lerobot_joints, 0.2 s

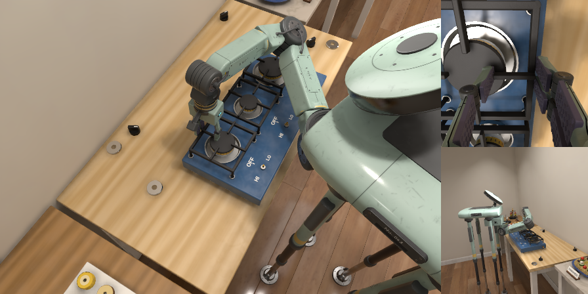R joints 32 105 -62 125 -61 103 -10, 503 193 125, 0 -1 -100, 94 34 0, 49. Torso joints 604. Base. Camera 59 518 983, 38 -32 -87, -65 -76 0
{"j1.pos": 31.5, "j2.pos": 105.3, "j3.pos": -61.9, "j4.pos": 124.6, "j5.pos": -60.8, "j6.pos": 103.3, "j7.pos": -9.7, "grip.pos": 41, "t1.pos": 604.3, "forward.pos": 0.0, "left.pos": 0.0, "turn_left.pos": 0.0}

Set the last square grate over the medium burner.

{"j1.pos": 31.4, "j2.pos": 105.4, "j3.pos": -61.9, "j4.pos": 124.4, "j5.pos": -60.6, "j6.pos": 103.5, "j7.pos": -9.8, "grip.pos": 32, "t1.pos": 604.4, "forward.pos": -0.1, "left.pos": -0.1, "turn_left.pos": 0.0}
